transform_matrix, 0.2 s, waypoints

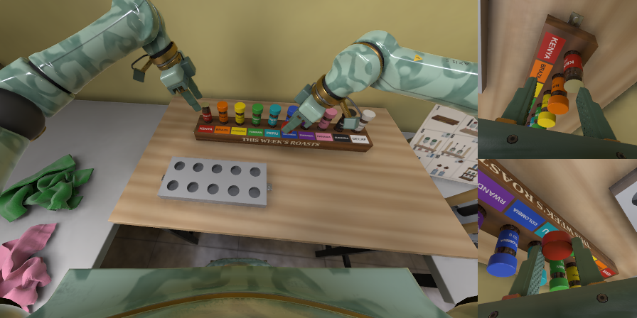R 506 -151 120, 23 33 -92, -82 58 0, 35. L 585 127 144, 4 -34 -94, 100 8 1, 49. Base. Head 0 56. Camera 162 0 451, 56 0 -83, 0 -100 0
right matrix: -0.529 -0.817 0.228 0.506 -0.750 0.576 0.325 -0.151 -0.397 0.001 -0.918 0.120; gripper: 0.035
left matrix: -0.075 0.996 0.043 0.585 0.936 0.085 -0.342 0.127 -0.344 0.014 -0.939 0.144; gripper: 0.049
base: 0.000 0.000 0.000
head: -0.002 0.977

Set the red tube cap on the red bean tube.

right matrix: -0.519 -0.817 0.251 0.530 -0.739 0.576 0.349 -0.106 -0.430 -0.004 -0.903 0.145; gripper: 0.024
left matrix: -0.074 0.997 0.038 0.556 0.936 0.082 -0.342 0.145 -0.344 0.011 -0.939 0.142
